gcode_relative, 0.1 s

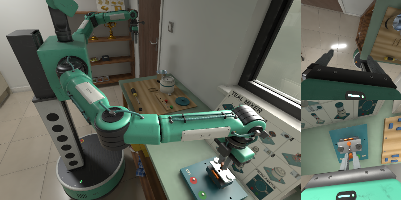R 557 -741 152, 0 0 -100, 1 -100 0, 13. L 553 457 314, 0 0 -100, 0 -100 0, 110. Base. Camera 183 -943 647, 30 77 -57, 94 -35 3

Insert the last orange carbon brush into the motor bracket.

T1 G91 G1 X-0.3 Y0.7 Z-0.9 A0.0 B0.0 C0.0 S9.4
